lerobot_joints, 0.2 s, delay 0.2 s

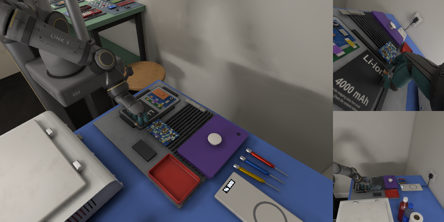R joints 67 51 71 136 -121 42 94, 447 17 19, 0 0 -100, 100 -5 0, 9, tips 14 24 91, 15 55 91, 6 36 62. Torso joints 474. Base. Camera 807 -229 501, -48 51 -71, 75 67 -3
{"j1.pos": 66.7, "j2.pos": 51.5, "j3.pos": 71.4, "j4.pos": 135.8, "j5.pos": -121.2, "j6.pos": 42.1, "j7.pos": 94.3, "grip.pos": 11, "thumb_x.pos": 14.2, "thumb_y.pos": 24.4, "thumb_z.pos": 90.8, "index_x.pos": 14.6, "index_y.pos": 55.1, "index_z.pos": 91.4, "middle_x.pos": 5.5, "middle_y.pos": 36.4, "middle_z.pos": 61.9, "t1.pos": 474.3, "forward.pos": 0.0, "left.pos": 0.0, "turn_left.pos": 0.0}

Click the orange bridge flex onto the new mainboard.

{"j1.pos": 66.3, "j2.pos": 52.0, "j3.pos": 70.9, "j4.pos": 135.8, "j5.pos": -122.1, "j6.pos": 42.4, "j7.pos": 94.8, "grip.pos": 7, "thumb_x.pos": 14.2, "thumb_y.pos": 28.4, "thumb_z.pos": 89.8, "index_x.pos": 14.6, "index_y.pos": 50.1, "index_z.pos": 91.4, "middle_x.pos": 5.5, "middle_y.pos": 36.4, "middle_z.pos": 62.5, "t1.pos": 474.3, "forward.pos": 0.0, "left.pos": 0.0, "turn_left.pos": 0.0}
